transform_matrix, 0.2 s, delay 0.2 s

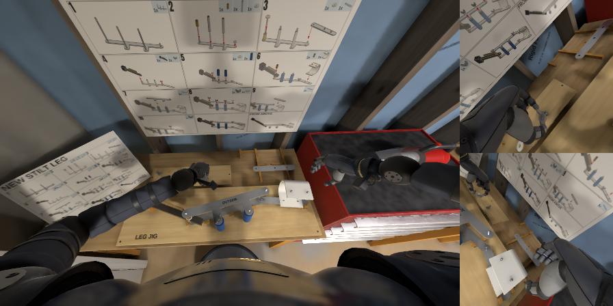R 385 -362 250, -1 9 -100, 90 43 3, 48, tips 15 15 124, 21 78 126, 4 78 125, -12 79 122, -28 81 110. L 463 98 119, 4 -1 -100, -95 30 -4, 22, tips 15 -21 124, 15 -70 125, 7 -45 63, -10 -43 56, -22 -42 51. Base. Camera 124 -4 776, 59 -3 -80, -4 -100 0
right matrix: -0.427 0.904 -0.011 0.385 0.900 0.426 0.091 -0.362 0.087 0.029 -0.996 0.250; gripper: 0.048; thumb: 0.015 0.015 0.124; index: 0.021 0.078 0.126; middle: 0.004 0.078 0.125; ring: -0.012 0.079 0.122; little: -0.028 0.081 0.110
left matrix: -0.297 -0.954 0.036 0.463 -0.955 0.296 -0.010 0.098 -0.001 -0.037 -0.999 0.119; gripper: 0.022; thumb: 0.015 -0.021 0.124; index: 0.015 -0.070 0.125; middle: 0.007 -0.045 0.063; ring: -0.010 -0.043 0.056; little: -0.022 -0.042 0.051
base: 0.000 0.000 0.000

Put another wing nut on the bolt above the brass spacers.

right matrix: -0.427 0.904 -0.011 0.385 0.900 0.426 0.090 -0.362 0.086 0.029 -0.996 0.250; gripper: 0.047; middle: 0.004 0.077 0.125
left matrix: -0.497 -0.867 0.031 0.375 -0.868 0.497 -0.016 0.135 -0.001 -0.035 -0.999 0.159; gripper: 0.007; thumb: 0.016 -0.032 0.122; index: 0.016 -0.059 0.123; little: -0.021 -0.042 0.051
